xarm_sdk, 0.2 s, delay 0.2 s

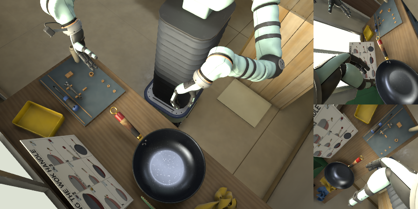R 616 -99 431, 13 93 -35, -5 -34 -94, 81, tips 13 -11 103, 18 89 104, 3 90 105. L 544 231 371, 27 29 -92, -55 83 10, 25, tips 13 -21 104, 18 -58 105, 3 -59 105. Base. Camera 905 305 1070, -39 -20 -90, -55 83 6
right.set_servo_cartesian([616.1, -98.8, 431.3, -110.2, 0.3, -7.8])
right.set_gripper_position(850)
right.move_thumb(12.8, -10.6, 103.2)
right.move_index(17.8, 89.1, 104.2)
right.move_middle(3.4, 89.7, 105.3)
left.set_servo_cartesian([543.5, 230.6, 371.3, 173.7, 22.6, -149.1])
left.set_gripper_position(264)
left.move_thumb(12.6, -20.8, 104.4)
left.move_index(17.8, -58.2, 105.4)
left.move_middle(3.5, -58.6, 105.4)
base.move(0.0, 0.0, 0.0)

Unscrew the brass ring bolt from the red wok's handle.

right.set_servo_cartesian([616.1, -99.0, 431.4, -110.2, 0.3, -7.8])
right.move_thumb(12.6, -10.3, 103.3)
right.move_index(17.8, 89.0, 104.3)
right.move_middle(3.4, 89.6, 105.3)
left.set_servo_cartesian([613.4, 163.1, 385.2, 168.1, 26.7, -167.2])
left.set_gripper_position(276)
left.move_thumb(12.6, -19.6, 104.5)
left.move_index(17.7, -58.4, 105.2)
left.move_middle(3.5, -58.8, 105.2)
base.move(0.1, 0.0, 0.0)
